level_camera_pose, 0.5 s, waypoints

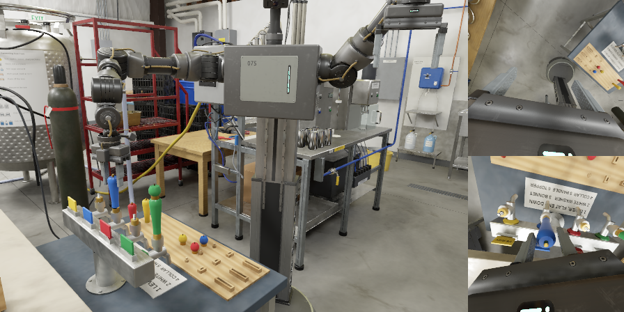R -380 354 977, 0 100 0, 94 0 -34, 43. L 391 -17 773, 0 100 0, -95 0 31, 110. Base. Camera 655, 0 26 97, 100 -1 0
R405589494500600500594500466043 L598496443500600500405500531110 B500500500

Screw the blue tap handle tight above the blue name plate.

R405588494500600500564500577043 B499500500
